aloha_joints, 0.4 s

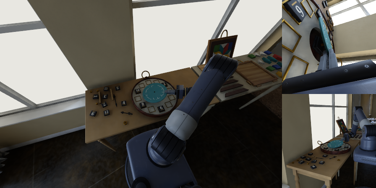R joints 58 66 84 58 91 -64, 410 -203 88, 47 85 -24, 12 21 97, 4. Torso joints 516. Base. Camera 10 130 734, 56 -18 -81, -30 -95 0
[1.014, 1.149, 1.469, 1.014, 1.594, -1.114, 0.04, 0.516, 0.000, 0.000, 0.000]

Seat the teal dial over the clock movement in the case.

[1.013, 1.165, 1.461, 1.015, 1.588, -1.119, 0.16, 0.516, 0.000, 0.000, 0.000]
